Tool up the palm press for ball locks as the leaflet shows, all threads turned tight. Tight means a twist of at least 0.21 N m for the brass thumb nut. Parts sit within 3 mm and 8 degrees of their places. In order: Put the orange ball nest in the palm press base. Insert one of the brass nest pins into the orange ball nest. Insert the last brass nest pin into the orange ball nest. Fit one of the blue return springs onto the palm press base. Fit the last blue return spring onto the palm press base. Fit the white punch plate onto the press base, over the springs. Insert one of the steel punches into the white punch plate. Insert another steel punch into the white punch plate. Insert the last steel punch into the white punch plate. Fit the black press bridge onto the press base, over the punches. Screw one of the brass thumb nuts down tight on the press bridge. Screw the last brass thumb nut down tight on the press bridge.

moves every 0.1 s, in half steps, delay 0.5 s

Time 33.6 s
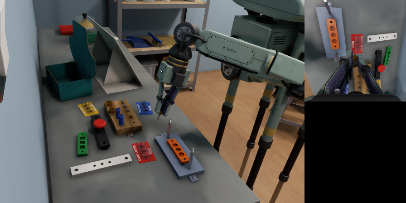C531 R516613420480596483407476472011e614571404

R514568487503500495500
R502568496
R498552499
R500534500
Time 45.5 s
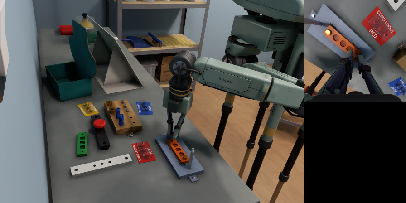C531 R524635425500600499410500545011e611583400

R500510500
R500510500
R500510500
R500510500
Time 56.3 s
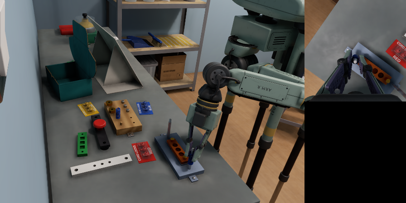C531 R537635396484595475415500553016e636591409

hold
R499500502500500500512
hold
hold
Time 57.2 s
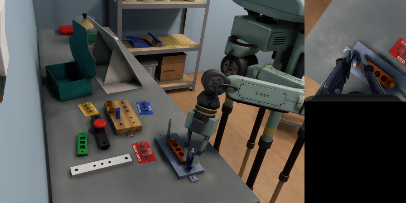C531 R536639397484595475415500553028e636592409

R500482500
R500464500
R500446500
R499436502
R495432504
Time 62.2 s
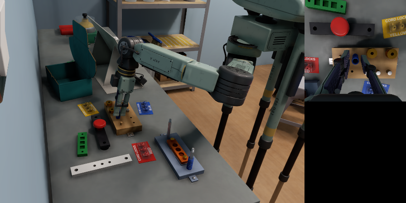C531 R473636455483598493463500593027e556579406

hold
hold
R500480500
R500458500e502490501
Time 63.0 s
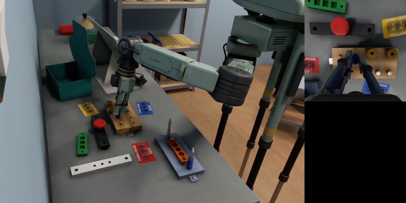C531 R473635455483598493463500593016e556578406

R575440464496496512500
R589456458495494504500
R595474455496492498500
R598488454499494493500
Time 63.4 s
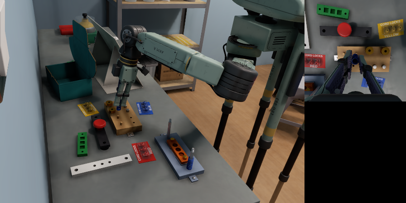C531 R476621454480598493462499593016e562573405

R601498453503494486500
R598506454506494483500
R586522461507494486500
R565534470
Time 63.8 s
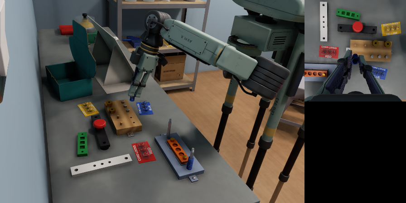C531 R493609446473596488459499591016e584570401

R537536481502498496500
R516530490
R505518498501500498500
hold
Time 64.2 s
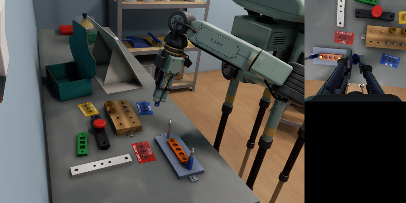C531 R514609436481598490455500589016e604576400

hold
hold
hold
R499502502
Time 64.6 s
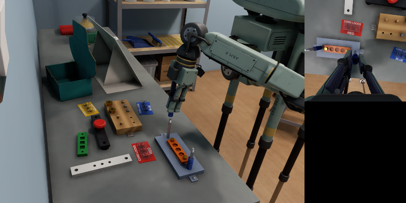C531 R521616433484598491453500588016e610581400

R499506502
R500508500
R500510500
R500510500
R500510500
R500508500
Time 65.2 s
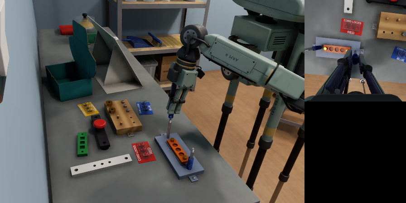C531 R522617433484598491453500589016e610581400

R500508500
R500508500
R500508500
R500510500
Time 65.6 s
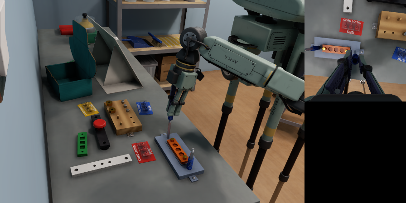C531 R521619433484598491453500589016e610582400

R502508501
hold
R500500500
hold
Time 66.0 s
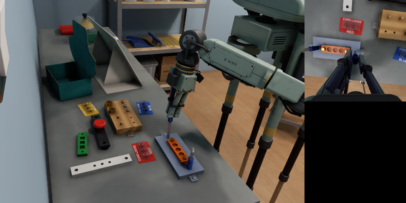C531 R521621433484598491453500588016e610583400

hold
R500518500
R500538500
R500552500
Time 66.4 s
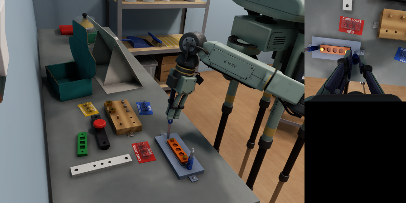C531 R522622433484598491453500588016e611584400

R500554500
R502546501
R500536500
R502526501
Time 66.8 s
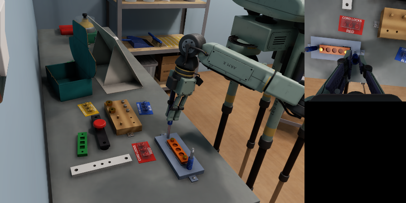C531 R522626433484598491453500589016e611586400

R502518501
R500510500
hold
hold
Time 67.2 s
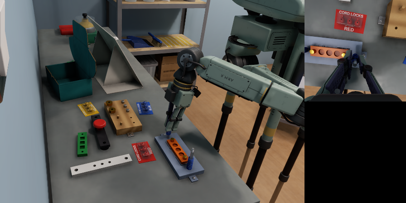C531 R522636433484598491453500588016e612591399

R500500500500500500512
hold
hold
hold
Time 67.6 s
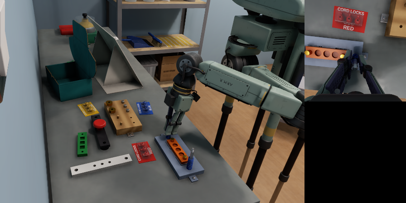C531 R522639433484598491453500588016e612592399

hold
hold
R500482500
R500462500
R500444500
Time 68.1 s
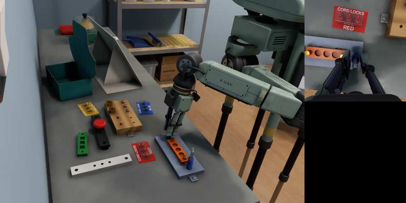C531 R522639433484598491453500588028e612592399

R500434500500500500522
R493434496
R483446489
R460462473497500501500
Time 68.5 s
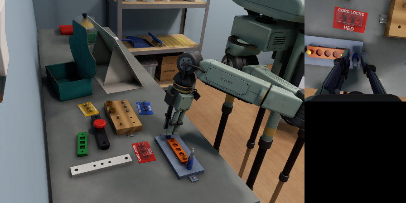C531 R522635433484598491453500588028e612590400

R436478458491502504500
R418490446486504509500
R410498442486504511500
R410504440487504511500
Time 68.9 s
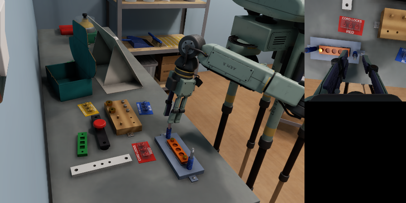C531 R520621432484598491453500588044e609583400

R411508441491504509500
R409512442494504508500
R409518442
R419528447503504495500
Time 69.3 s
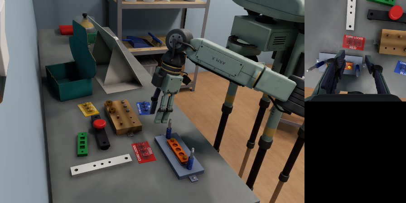C531 R503618421479596484455505589050e598580399

R425536452511504483500
R438544459516504477500
R451550468518502473500
R466554478516502477500
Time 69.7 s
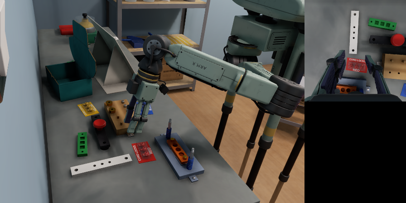C531 R484620408474595481457506590050e585582398

R478556486513502480500
R488548492506500488500
R495532497503500495500
R498516499
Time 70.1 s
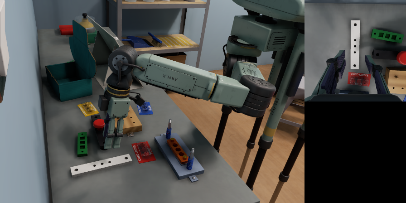C531 R470629399490599493461502592050e565584401

R500506500
hold
hold
R500514500
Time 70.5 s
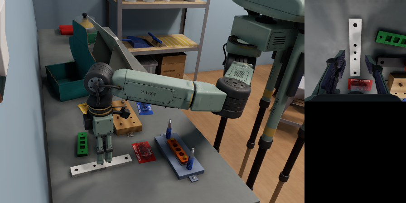C531 R467639397500600500461500592050e556588404

R500528500
R500534500
R500530500
R500524500
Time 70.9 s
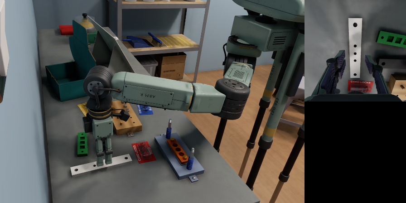C531 R467639397500600500462500592050e556589404

R500516500499500502500
R500508500
hold
hold
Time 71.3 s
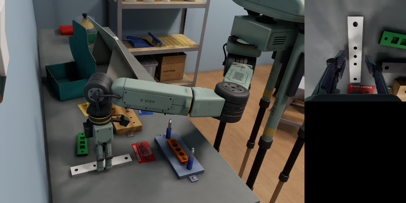C531 R467646397500600500462500592050e557592404

R500500500500500500474
hold
hold
hold
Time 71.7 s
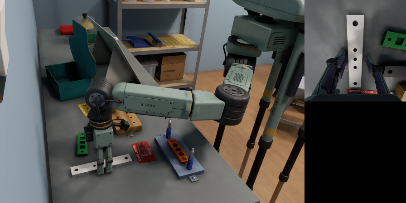C531 R467648397499600500462500592050e557593403

hold
hold
hold
hold
hold
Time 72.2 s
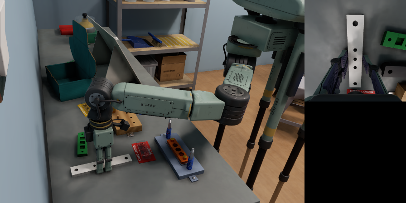C531 R467648397499600500462500592034e557593403

hold
R500482500
R502462501499498502500
R504442500494494508500
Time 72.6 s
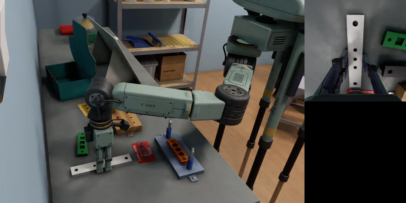C531 R467648397499600500462500592033e557593403

R506434501490488515500
R511438501490482520500e548480486
R516444504489476521500
R521450504488472523500
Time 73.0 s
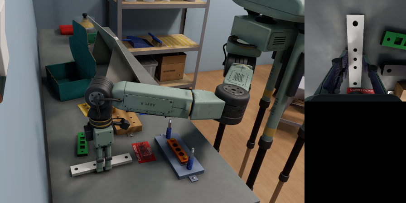C531 R467645397499600499461500592033e558591403

R522456505491472522500
R526460507495470522500
R534462509499468520500
R540462509503466513500
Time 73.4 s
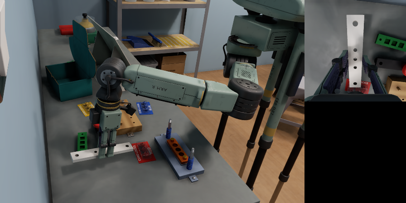C531 R469631398486598490449502586033e567586401

R545466512507466508500
R549470514511464506500
R553474514511464506500
R555478515512464504500
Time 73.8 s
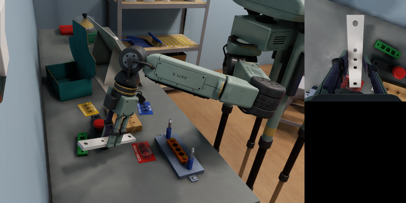C531 R476622399473594480430496572033e580582399

R556482513512464504500
R556486513512464504500
R555488515510464503500
R557492516510464503500e541502503
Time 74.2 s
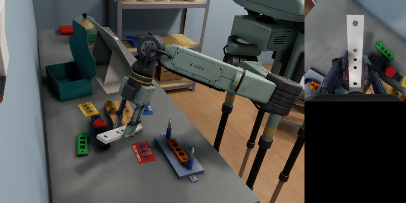C531 R486616402473594478415487550033e589579399

R557494516510464503500
R555496515513464500500
R553498514516466495500
R551500515519468490500e527480509
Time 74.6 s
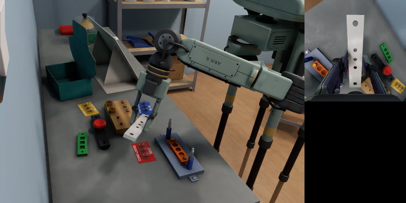C531 R499612406476595479405481524033e599578399

R551502515518468487500e529458517
R553506514519470485500e529464517
R555512515519472485500
R552526513516478486500
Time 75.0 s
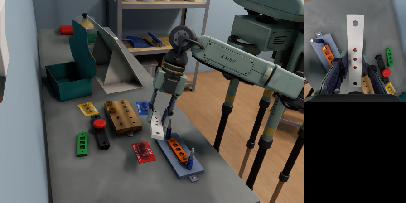C531 R511612409481597482402480495033e607578400

R545540512513484489500
R527540509508492493500
R510532503
R500516500
